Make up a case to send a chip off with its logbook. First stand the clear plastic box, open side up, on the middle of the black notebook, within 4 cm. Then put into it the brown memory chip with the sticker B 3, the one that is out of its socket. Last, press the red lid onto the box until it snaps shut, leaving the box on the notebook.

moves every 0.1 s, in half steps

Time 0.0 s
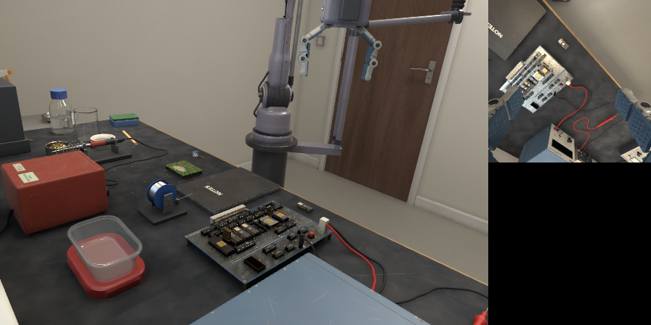C522 R544519422500600500600500496106

hold
R482504491500496500500
R456512477498490499500
R430520465496484498500
R417526456496480498500
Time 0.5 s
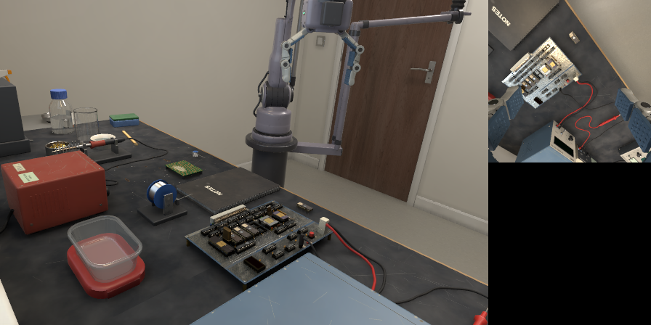C522 R533522417501600498600499505106

R410528453496480498500
R406528451496480500500
R408528452496478500500
R410530453496478500500
R408530452496480500500
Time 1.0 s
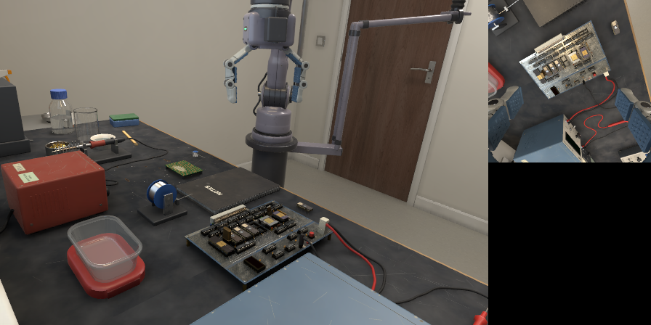C522 R508530404503600495597499525106

R408530452496480500500
R410532453496478500500
R410534453496478500500
R410534451496480498500
R410536451496480498500
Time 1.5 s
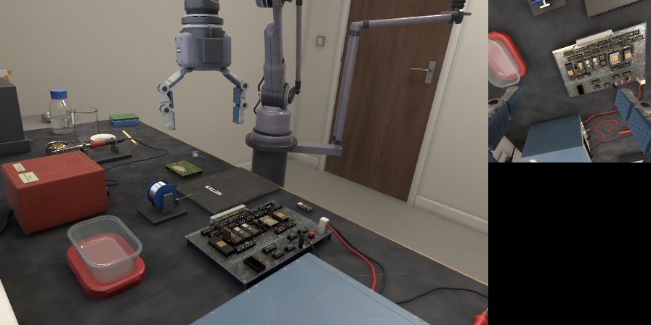C522 R483539391506600493590498544106

R411538453496478500500
R411540453496478500500
R414542453496480500500
R416544453496480500500
R421548456496480500500
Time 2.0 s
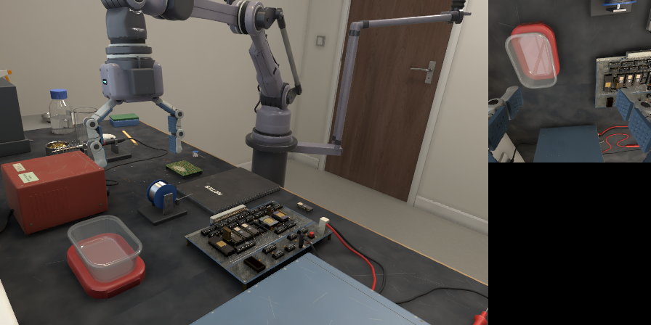C522 R460550379508599491579499561106

R431550458496480498500
R442554464496484498500
R458558471
R475554479499498502500
R489532490
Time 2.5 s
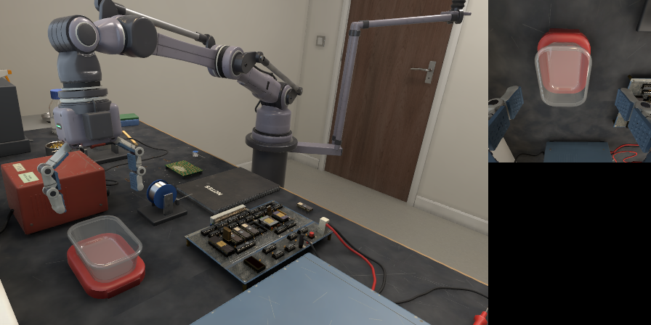C522 R448564371510599490573500568106

hold
R498500499
hold
hold
R505514489500500500497
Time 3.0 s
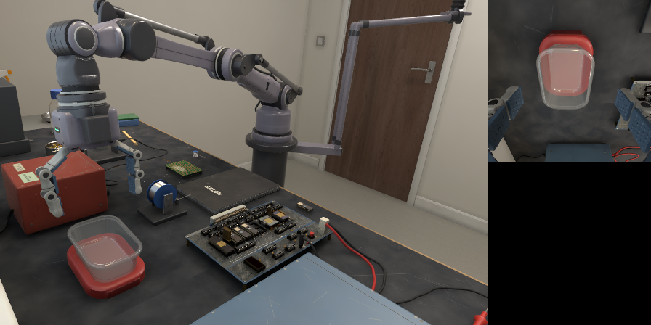C522 R448565371509599490573500568106

R509532480500500500494
R511544481
R507548486502500501500
R505542489
R504532495
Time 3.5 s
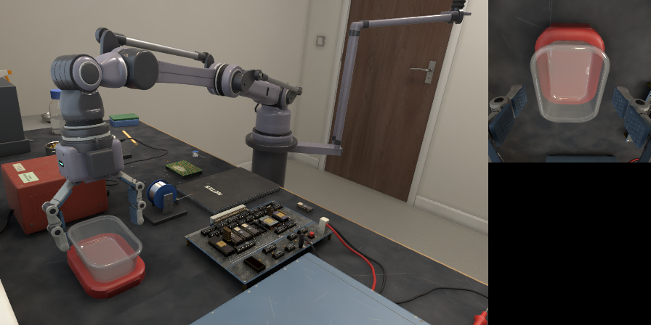C522 R450576367509599491573500568100

R501518498
R500506500500500500497
R500500500
R500500500500500500479
hold
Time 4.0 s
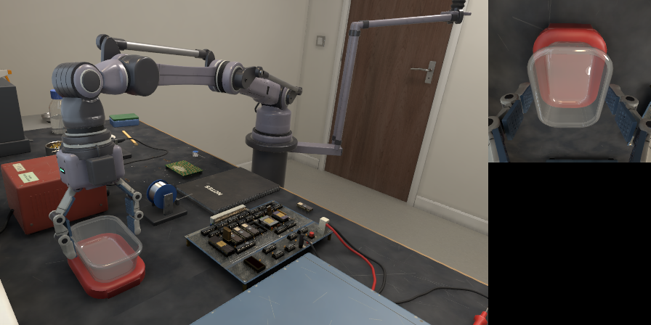C522 R450578367509599491573500568082

hold
R500500500
hold
R500500500500500500496
hold
hold
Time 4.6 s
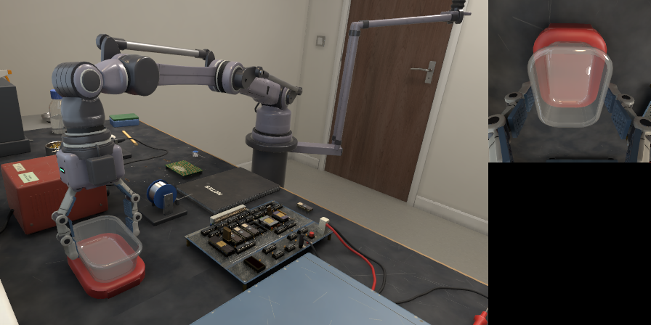C522 R450578367509599491573500568081

R505468509
R509436518
R517420530498500499500
R524420542
R532442557498500499500
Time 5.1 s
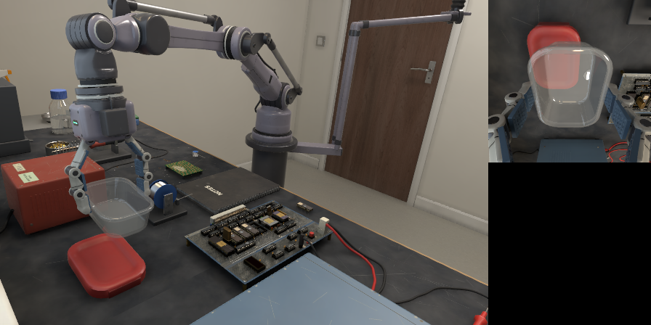C522 R454561374509599490573500568081

R541466568499500497500
R546484580499500497500
R550492590499500497500
R554498596
R556500597499500497500
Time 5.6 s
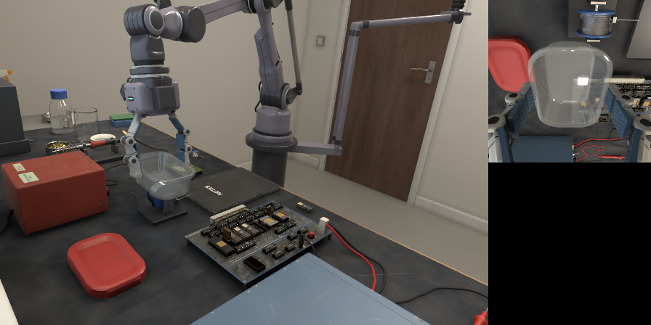C522 R468558398511599488574500568081

R557500595
R556498597499500497500
R557498598
R556500597499500497500
R557504595
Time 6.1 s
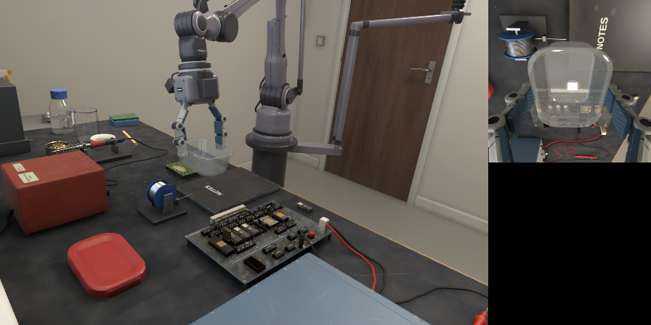C522 R483558424512598486574501568081

R555512595
R551528588499500497500
R544556576
R532574555499498497500
R517574530
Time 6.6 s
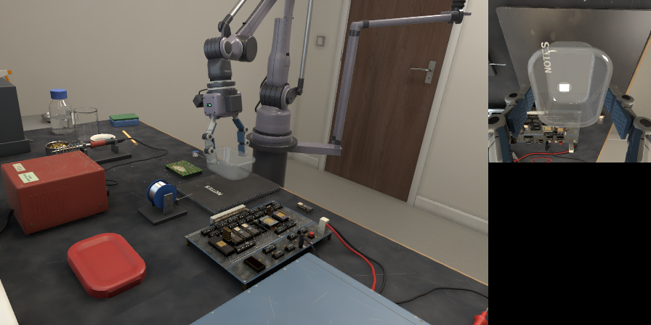C522 R495571443514598484573501568081

R506558512
R501530503
hold
hold
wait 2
R498502499
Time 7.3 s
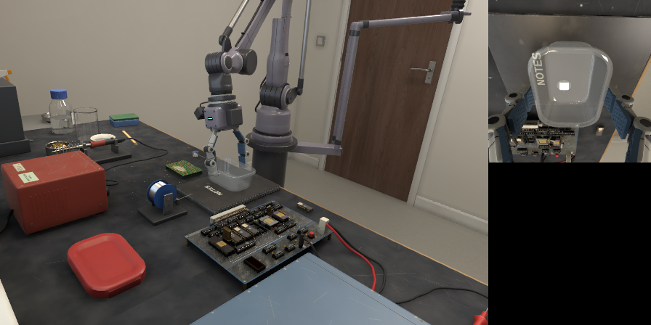C522 R496577444514598485573500568081

R498506499
R500510500
R500510500
R500510500
R500512500
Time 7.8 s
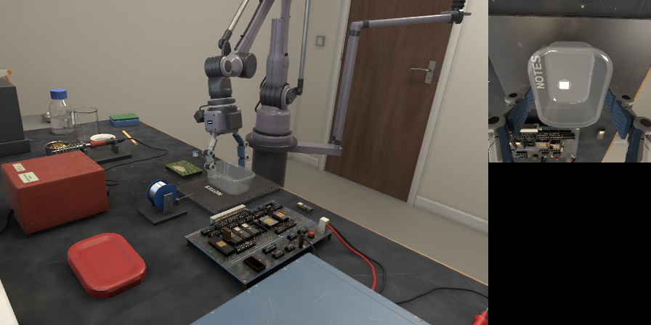C522 R495579444514598485573500568081

R500500500
hold
hold
hold
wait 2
R500498500500500500515
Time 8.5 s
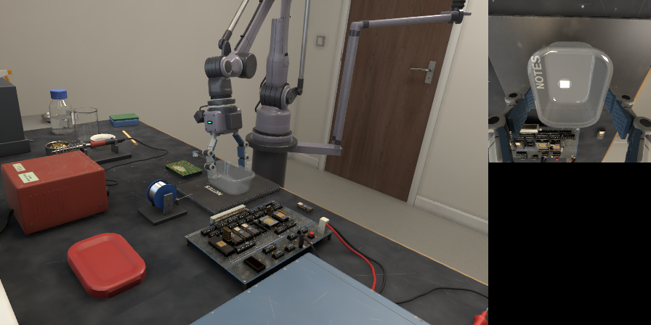C522 R495579444514598485573500568081

hold
R500500500
hold
hold
hold
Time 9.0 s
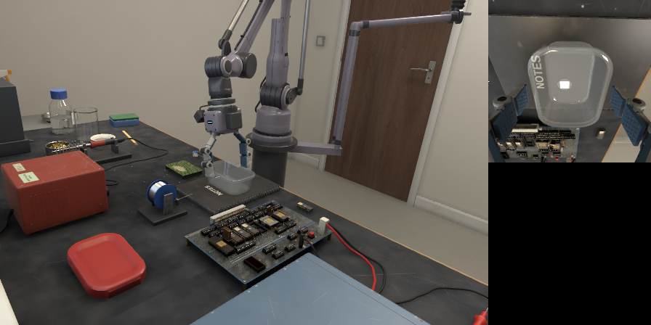C522 R495579444514598485573500568096

R500478500502506501500
R503456499502512501500
R512452497504522500500
R521460492504530500495
R531470486504536500500
